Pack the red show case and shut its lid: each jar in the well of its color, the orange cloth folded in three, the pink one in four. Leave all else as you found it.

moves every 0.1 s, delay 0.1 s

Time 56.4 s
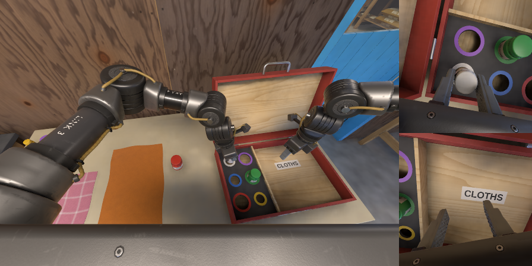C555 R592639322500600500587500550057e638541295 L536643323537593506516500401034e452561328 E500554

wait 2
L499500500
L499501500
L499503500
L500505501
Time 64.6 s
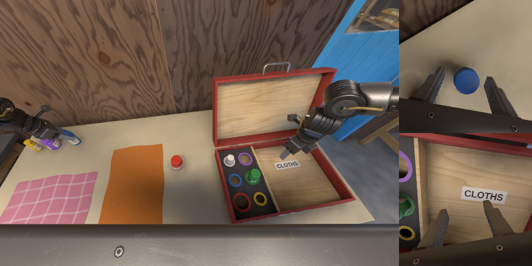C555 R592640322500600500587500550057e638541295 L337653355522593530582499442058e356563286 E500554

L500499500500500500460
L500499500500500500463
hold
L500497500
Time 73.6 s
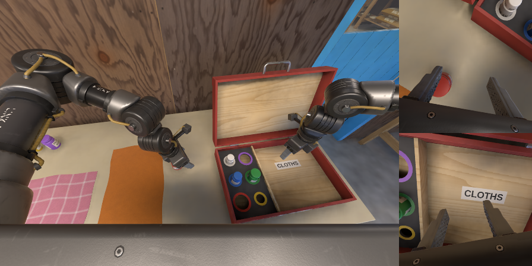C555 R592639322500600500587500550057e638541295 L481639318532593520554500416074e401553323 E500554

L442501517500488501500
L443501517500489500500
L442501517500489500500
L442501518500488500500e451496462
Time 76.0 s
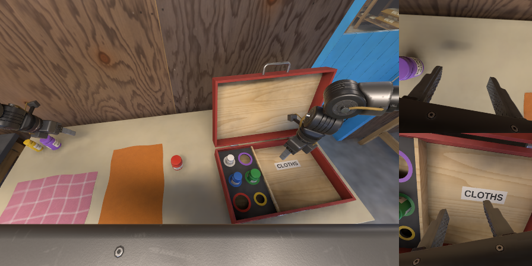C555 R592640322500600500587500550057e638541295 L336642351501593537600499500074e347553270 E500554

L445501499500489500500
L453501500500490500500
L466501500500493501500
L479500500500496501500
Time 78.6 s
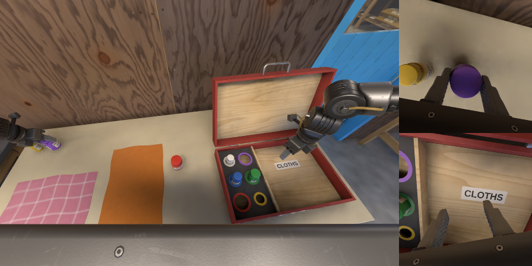C555 R592640322500600500587500550057e638541295 L311656350495593536599500516047e353565280 E500554

L500481500
L501468499
L501456500e492472488
L503451499e491470487
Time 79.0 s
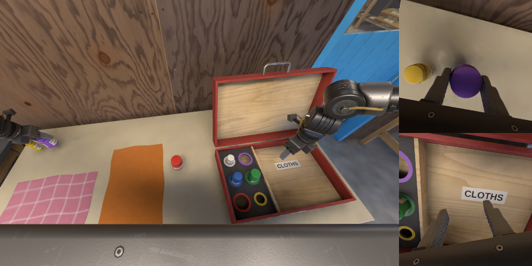C555 R592640322500600500587500550057e638541295 L311647349494593536599500516047e350557276 E500554

L509455499500501500500e492473485
L517463498500503500500
L529473497500506500500
L539483496500508500500
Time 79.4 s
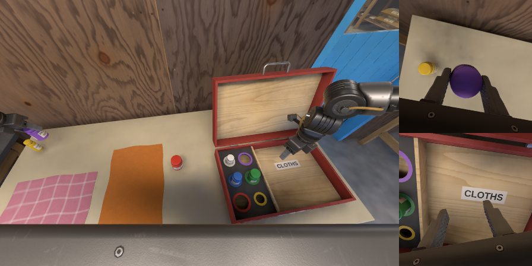C555 R592640322500600500587500550057e638541295 L316630349495593537599500513047e346548269 E500554

L549492496500509500500
L556497496500510499500
L559499496500511499500
L559500495500511499500
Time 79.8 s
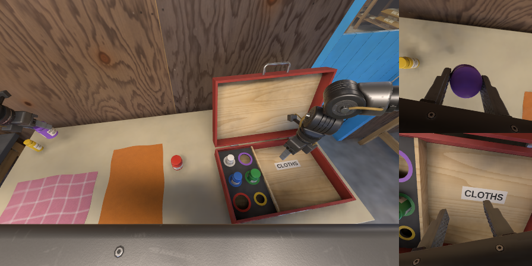C555 R592640322500600500587500550057e638541295 L337627347500593537600500500047e344548262 E500554

L559500495500511499500
Re500499500 L559501494500511500500e501497503
L559500495500511500500
L559500495500511499500
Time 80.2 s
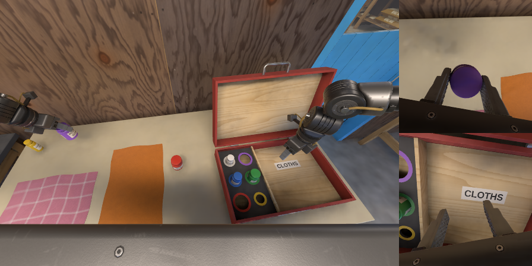C555 R592640322500600500587500550057e638541295 L361627345505593537599501485047e344547262 E500554

L560500495500511499500
L559500494499511500500
L559500494499511500500e509495523
L559500495500511499500e511494526
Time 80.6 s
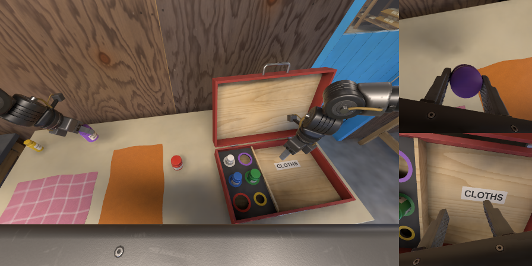C555 R592640322500600500587500550057e638541295 L385628343511593535595500470047e347547270 E500554

L559499495500511499500
L559499494500511500500
L559500494500511500500
L558500495500511500500
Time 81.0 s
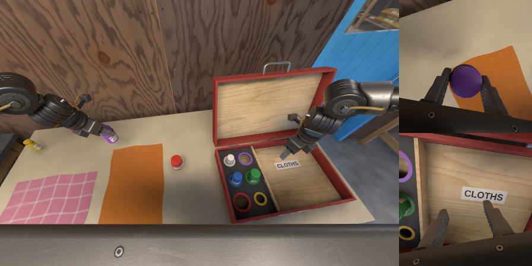C555 R592639322500600500587500550057e638541295 L409627341516593533589500455047e353545283 E500554

L558500494500511499500e527496539
L559499494500511499500e530494539
L559499494500511500500e536495541
L558500494500511500500e538497539
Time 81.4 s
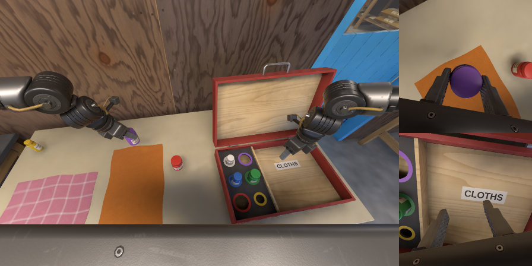C555 R592640322500600500587500550057e638541295 L433628339522593530581500442047e366544300 E500554

L558499494500511500500e542497538
L558499494500511500500e545498536
L559500494500511500500e548499534
L558500494500510499500e550500530
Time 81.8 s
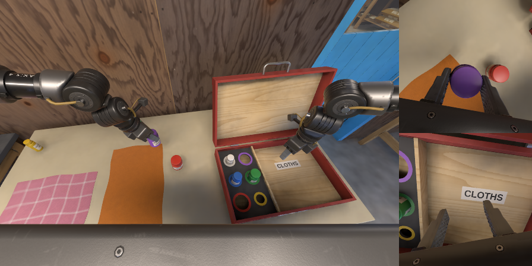C555 R592639322500600500587500550057e638541295 L455627337525593527572500431047e380542312 E500554

L558500494500511499500e550499526
L557499494500511500500
L558499494500511500500
L558499493500510500500
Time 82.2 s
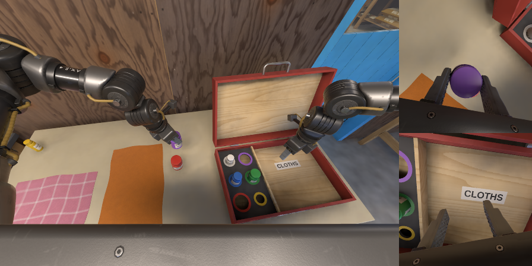C555 R592640322500600500587500550057e638541295 L479628334529593522561500421047e401542323 E500554

L558499494500511499500
L557499494500511499500e553501509
L558500494501511500500e554499506
L558499494501511500500e555500503
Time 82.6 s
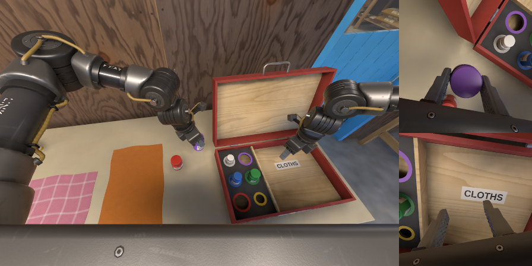C555 R592640322500600500587500550057e638541295 L506628332533593517546500411047e429543329 E500554

L557499493500510500500e550503500
L557499494500510499500e550502497
L557500494500511499500e551502494
L556500494501511500500
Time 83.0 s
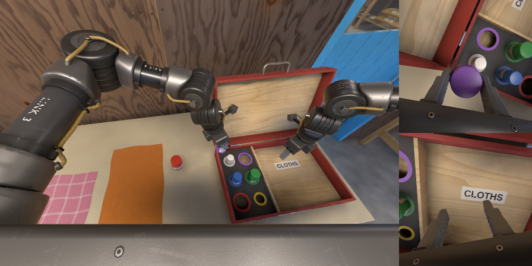C555 R592640322500600500587500550057e638541295 L529628329535593512532500405047e450544328 E500554

L553502494501510500500
L547506494500508499500
L534514496500506499500
L522521498500504500500
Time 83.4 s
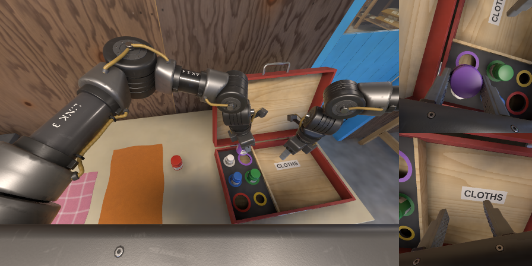C555 R592640322500600500587500550057e638541295 L550630327536593507519500402047e468548324 E500554

L510527499
L502528500e506517497
L499522500501500499500
L499514500
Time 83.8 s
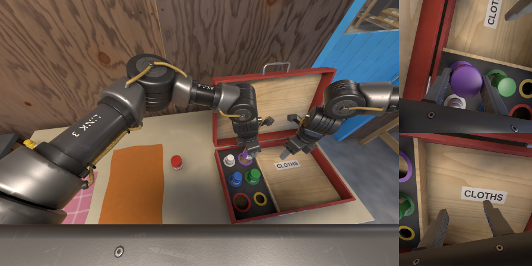C555 R592640322500600500587500550057e638541295 L555641327536593506517500401047e472554322 E500554

hold
L499501500
hold
hold
hold
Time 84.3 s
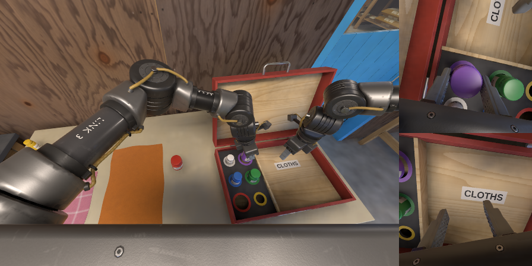C555 R592640322500600500587500550057e638541295 L555643327537593507517501401047e472556322 E500554

L500500500
L500501500
L500502500
L499503500
L499506500
L499510500
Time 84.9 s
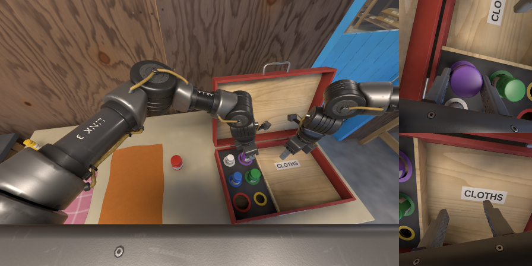C555 R592640322500600500587500550057e638541295 L554644327537593507517501401047e472557322 E500554

L499513499
L499514499
L500514500
L500514500
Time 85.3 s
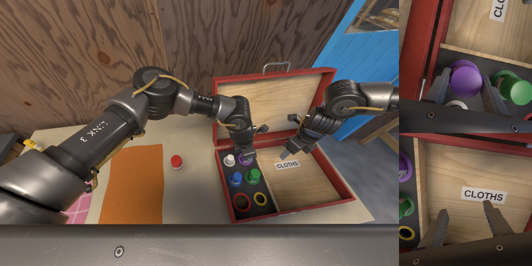C555 R592640322500600500587500550057e638541295 L554650327537593507517500401047e472562321 E500554

L500510500
L500506500
hold
hold
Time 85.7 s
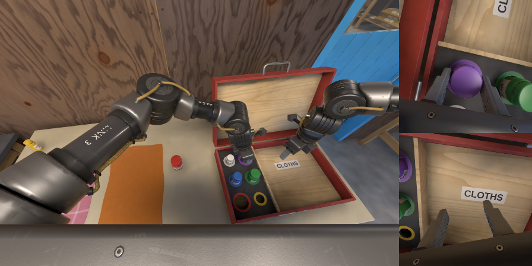C555 R592640322500600500587500550057e638541295 L555654327537593507517500401047e473564321 E500554

L499501499500500500514
hold
hold
hold
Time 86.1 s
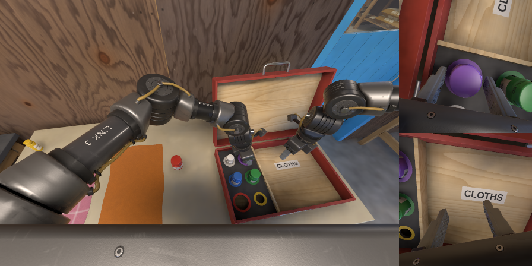C555 R592640322500600500587500550057e638541295 L554654327537593507517500401061e472564321 E500554

L500499500
L500496500
L500491500
L500479500e498482503
L498468501
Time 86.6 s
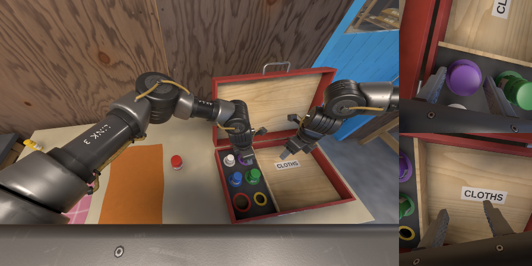C555 R592639322500600500587500550057e638541295 L554650326537593507517500401061e472561321 E500554

L490463502500498500500
L479467503500495500500
L464477506500491500500
L451486509501487500497e457488514
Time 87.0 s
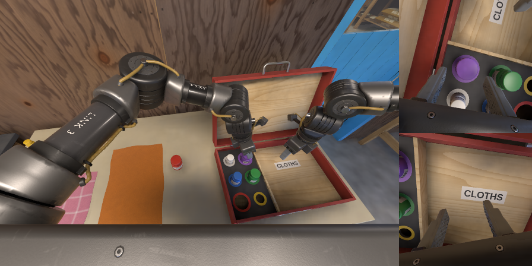C555 R592639322500600500587500550057e638541295 L546637328536593510524501403061e463551326 E500554

L444494509501486500500e453491512
L441496509501485500500e451493510
L441497509501485500500e451495507
L440497509501485500500e450494504
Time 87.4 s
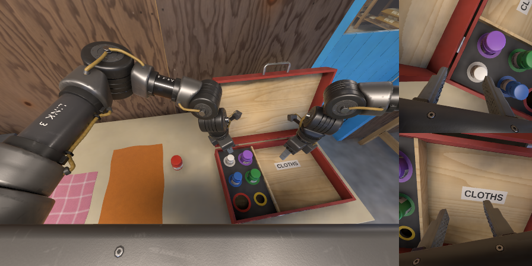C555 R592640322500600500587500550057e638541295 L523635332534592519544502410058e443549329 E500554

L440497509501485500500
L440496510501485500500
L440496509501485500500
L440496509501485500500e452493493
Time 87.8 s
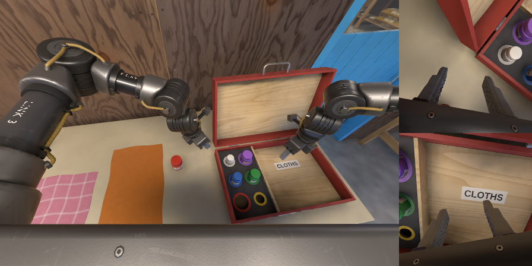C555 R592640322500600500587500550057e638541295 L498633336529592527562504422058e422547329 E500554

L440497509501484500500e452493490
L441497509501485500500e452494487
L441497509501485500500e452494484
L439496509501485500500
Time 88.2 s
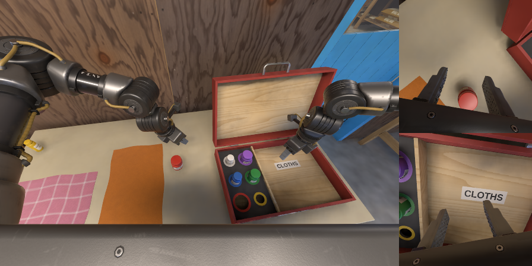C555 R592639322500600500587500550057e638541295 L473631339523591534578504437058e401544323 E500554

L440496509501485500500
L440497509501485500500
L439497509501484500500
L440496508501484500500e458495470
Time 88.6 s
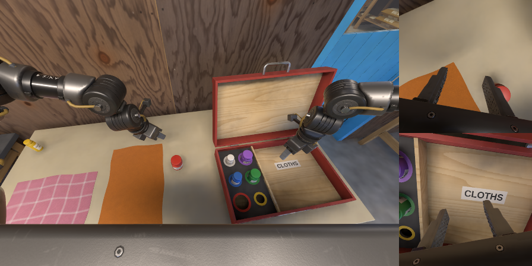C555 R592639322500600500587500550057e638541295 L448630343515590540590505456058e381544313 E500554

L440496508501485500500
L440496509501485500500
L440496508501485500500
L440496509501484500500
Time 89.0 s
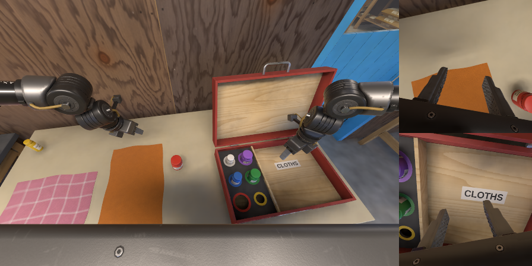C555 R592639322500600500587500550057e638541295 L423628346506590543597505476058e364543298 E500554

L440496509501485500500e473499466
L439496509501485500500e476498467
L440496508501485500500
L439496507501484500500
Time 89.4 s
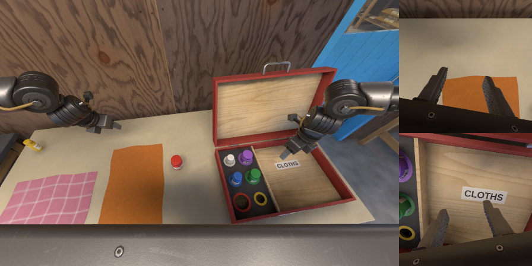C555 R592639322500600500587500550057e638541295 L398627350497589545600504498058e354543284 E500554

L440497507502484500500
L440497507502485501500
L440498507501485501500e491501480
L440498506501485500500e493499485
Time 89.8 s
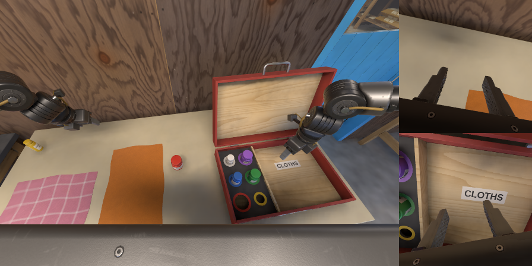C555 R592639322500600500587500550057e638541295 L373626353487589545598504520058e349545274 E500554

L440501503501484500500
L440504500501484500500
L440507497501484500500
L441510496502485500500
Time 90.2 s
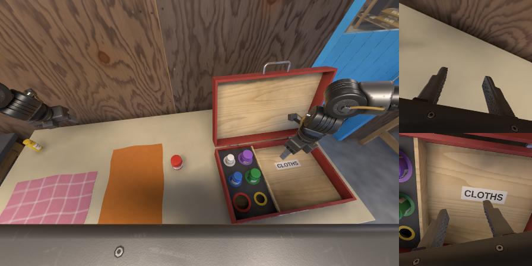C555 R592639322500600500587500550057e638541295 L348627353478588542591503541058e346546268 E500554

L441512494502485501500
L442513492502485501500e498504496
L442513492501485500500
L441513492501484500500
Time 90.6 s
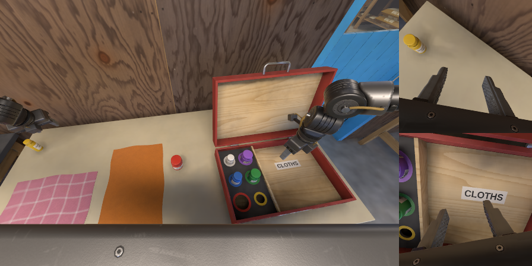C555 R592639322500600500587500550057e638541295 L324632350469587538580502560058e345549267 E500554

L442514492501484500500
L443514492502485500500
L448512493502487500500
L456510494501488501500
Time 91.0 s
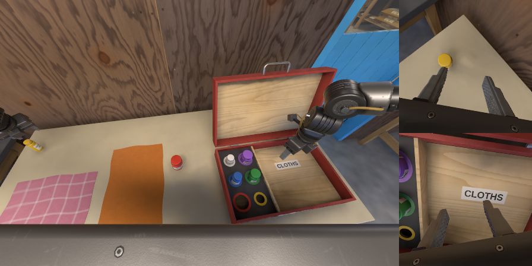C555 R592639322500600500587500550057e638541295 L300638347463587532566500576058e347553271 E500554

L468507496500491501500
L481505498500495500500
L492502500500498500500
L498501500
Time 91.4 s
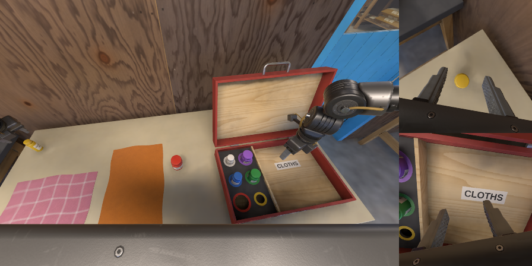C555 R592639322500600500587500550057e638541295 L291640345460587529559500581058e350557277 E500554

L500500500
hold
hold
L502507499
L502514498e501505502
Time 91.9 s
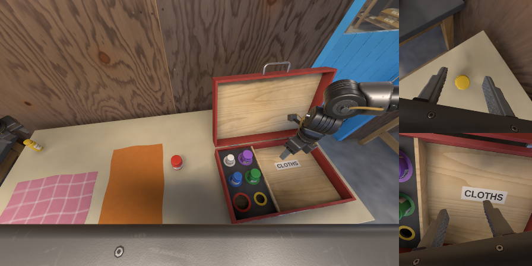C555 R592639322500600500587500550057e638541295 L291641346459587529559500581058e350557277 E500554

L502523498e504509504
L502527499
L502527499
L501522499
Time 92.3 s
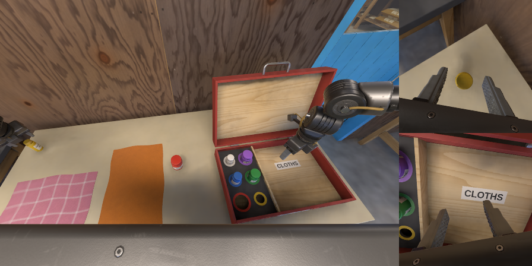C555 R592639322500600500587500550057e638541295 L291650345459587529559501581058e352562280 E500554

L501514499
L499506499
hold
hold
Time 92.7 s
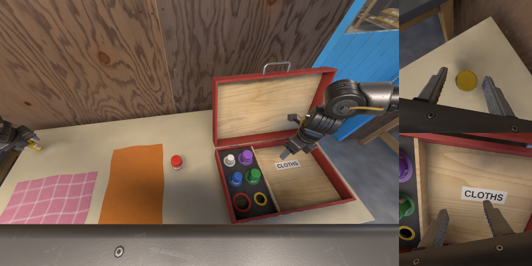C555 R592639322500600500587500550057e638541295 L291655345459587529559500581058e353565281 E500554

hold
L500500500500500500460
L500500500500500500460
L500500500500500500460
L501500500500500500462
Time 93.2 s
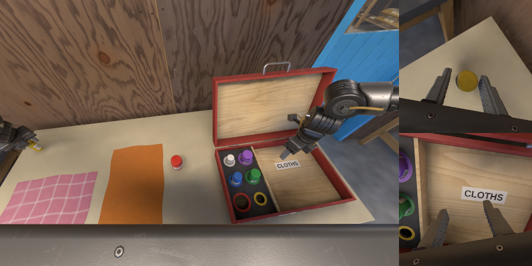C555 R592639322500600500587500550057e638541295 L291655345459587529559500581032e354565281 E500554

hold
hold
L499499500
hold
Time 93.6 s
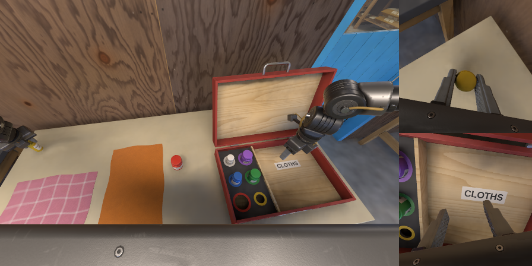C555 R592639322500600500587500550057e638541295 L292655345459587529559501581031e353565281 E500554

L500493500
L501484500
L500471499
L500458499
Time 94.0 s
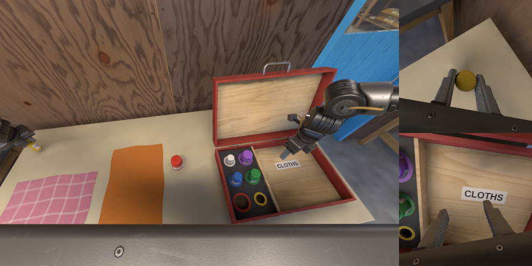C555 R592639322500600500587500550057e638541295 L292651345459587529559501581031e352561278 E500554

R499500499500501500500 L502452500
R498499499500503500500 L506454502500502500500e492472486
R495499499500506500500 L513462505500505500500
R490498499500511500500 L521471508500509500500
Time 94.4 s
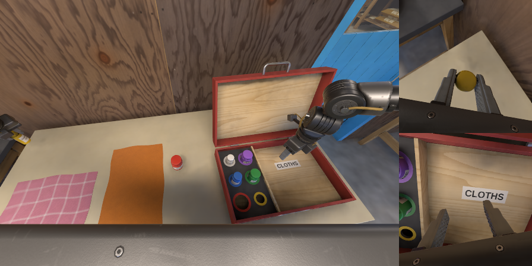C555 R592639322500600500588500547057e638541296 L293633345460587530560500580031e348550272 E500554

R486498497500516500500 L531482511500513500500
R483497497500519500500 L540491514500516500500
R482497497500520500500 L545497516500518500500
R483497497500520500500 L548499516500520500500
